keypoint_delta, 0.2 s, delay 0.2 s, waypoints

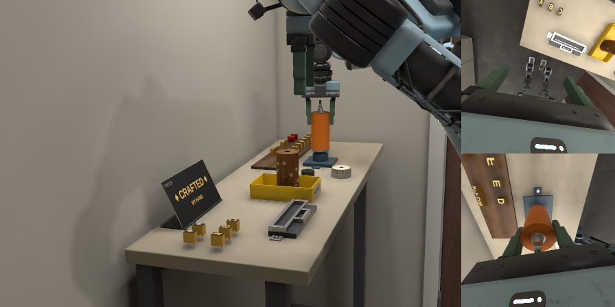R 260 308 1726, -1 100 1, 99 1 -17, 56. L 130 120 1056, 0 100 0, 25 0 97, 110. Base. Camera 443, -1 23 97, 100 4 0

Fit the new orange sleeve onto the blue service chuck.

R500502502492500501512498496 L500500501 B500499500
